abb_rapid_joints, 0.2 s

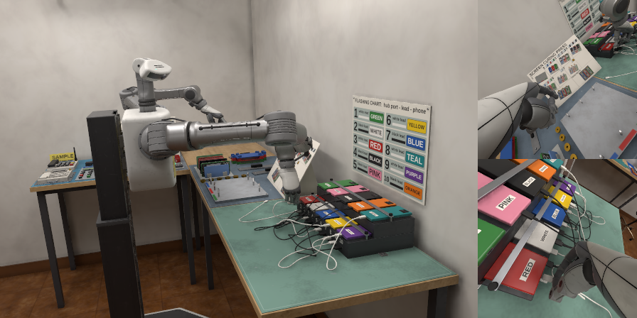R joints 87 46 -94 92 -91 81 -16, 586 -125 68, 12 39 -91, -16 -90 -41, 0, tips 19 44 122, 19 58 124, 7 49 68, -11 46 60. L joints 107 130 -100 131 -80 55 -173, 379 408 282, 0 0 -100, -97 24 0, 0, tips 27 -86 102, 31 -119 131, 6 -43 70, -10 -41 63. Torso joints 709. Base. Camera 36 -1549 633, 22 95 -24, 97 -24 -5
T_ROB_R: MoveAbsJ [86.6,46.3,-93.9,91.8,-91.5,80.8,-15.5], vmax, fine, tool0;
T_ROB_R: g_MoveTo 0.0;
T_ROB_R: Set_thumb [18.6,44.3,122.2];
T_ROB_R: Set_index [19.3,58.4,124.1];
T_ROB_R: Set_middle [7.1,48.7,67.7];
T_ROB_R: Set_ring [-10.7,46.1,60.2];
T_ROB_L: MoveAbsJ [106.5,130.3,-100.4,130.7,-79.6,55.5,-172.9], vmax, fine, tool0;
T_ROB_L: g_MoveTo 0.0;
T_ROB_L: Set_thumb [27.3,-85.7,101.8];
T_ROB_L: Set_index [31.4,-118.7,130.8];
T_ROB_L: Set_middle [5.5,-43.5,70.4];
T_ROB_L: Set_ring [-10.5,-40.9,63.2];
Set_torso [708.6];
Set_base [0.0,0.0,0.0];

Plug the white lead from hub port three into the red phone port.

T_ROB_R: MoveAbsJ [86.6,46.4,-93.9,92.5,-91.5,80.8,-15.0], vmax, fine, tool0;
T_ROB_R: g_MoveTo 0.2;
T_ROB_R: Set_thumb [19.6,53.6,118.9];
T_ROB_R: Set_index [21.0,49.5,119.3];
T_ROB_R: Set_middle [7.1,48.9,68.5];
T_ROB_L: MoveAbsJ [106.5,130.4,-100.3,130.8,-79.6,55.5,-173.0], vmax, fine, tool0;
T_ROB_L: Set_thumb [27.3,-85.2,102.5];
T_ROB_L: Set_index [31.4,-118.6,130.8];
T_ROB_L: Set_middle [6.3,-43.3,69.0];
T_ROB_L: Set_ring [-10.5,-40.9,63.1];
Set_base [0.1,0.0,0.0];
